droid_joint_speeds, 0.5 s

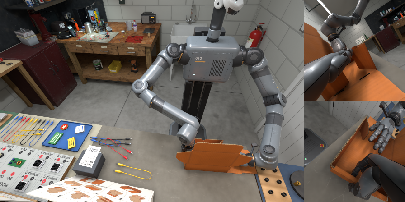R joints 53 46 -65 101 74 -73 -29, 522 -100 33, 0 -40 -92, 0 92 -40, 0, tips 17 33 121, 24 54 120, 6 44 70, -13 41 62. L joints 25 40 -32 81 116 -69 -79, 503 95 2, -12 -52 -85, -4 85 -52, 26, tips 52 -105 74, 33 -142 96, 6 -153 101, -22 -141 101. Torso joints 724. Base. Camera 920 -188 831, -70 -15 -70, -17 99 -4

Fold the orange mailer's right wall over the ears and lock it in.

[-0.02, 0.04, 0.03, 0.03, 0.04, 0.02, -0.04, 1.00, 0.000, 0.000, 0.000, 0.000, 0.000, 0.000, 0.000, 0.000, -0.010, 0.000, 0.004, -0.005, 0.00, 0.00, 0.00, 0.01, 0.00, 0.00, 0.00, 0.70, 0.003, 0.001, 0.000, 0.000, 0.000, 0.000, 0.000, 0.000, 0.000, 0.001, -0.001, -0.005, 0.000, 0.000, 0.000, 0.002]
